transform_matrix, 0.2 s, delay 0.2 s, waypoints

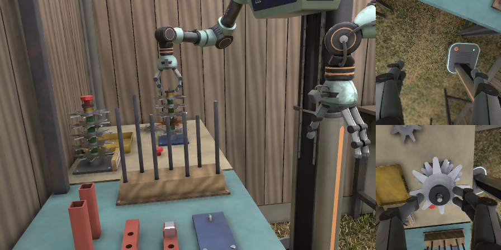R 373 -405 249, 0 0 -100, -94 35 0, 56, tips 0 -37 145, 12 36 146, -12 36 147. L 203 362 188, 0 0 -100, 0 -100 0, 126, tips 0 75 145, 12 -74 147, -12 -74 147. Base. Camera 755 866 422, -33 -91 -25, -93 36 -5
right matrix: -0.346 -0.938 -0.001 0.373 -0.938 0.346 -0.001 -0.405 0.002 0.001 -1.000 0.249; gripper: 0.056; thumb: 0.000 -0.037 0.145; index: 0.012 0.036 0.146; middle: -0.012 0.036 0.147
left matrix: 1.000 0.002 -0.001 0.203 0.002 -1.000 -0.004 0.362 -0.001 0.004 -1.000 0.188; gripper: 0.126; thumb: 0.000 0.075 0.145; index: 0.012 -0.074 0.147; middle: -0.012 -0.074 0.147
base: 0.000 0.000 0.000

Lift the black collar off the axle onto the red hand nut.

right matrix: -0.336 -0.942 0.006 0.373 -0.942 0.335 -0.004 -0.405 0.002 -0.007 -1.000 0.245; gripper: 0.041; thumb: 0.000 -0.027 0.145; index: 0.012 0.026 0.147; middle: -0.012 0.026 0.147
left matrix: 1.000 0.002 -0.001 0.203 0.002 -1.000 -0.004 0.363 -0.001 0.004 -1.000 0.188
base: 0.000 -0.001 0.000
